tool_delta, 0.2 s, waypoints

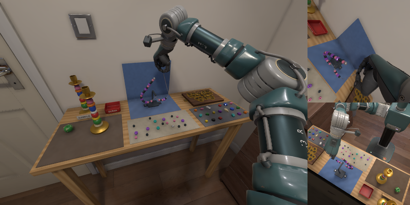R 50 181 542, 27 96 7, -52 9 85, 1, tips 17 34 107, 19 56 108, 6 44 68, -10 41 61, -21 40 54. Base. Head -18 33. Camera 400, 0 55 83, 100 0 0

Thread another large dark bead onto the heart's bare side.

R499500505500500500499t501502499i499498499m500500500r500500500l500500500 B500500500
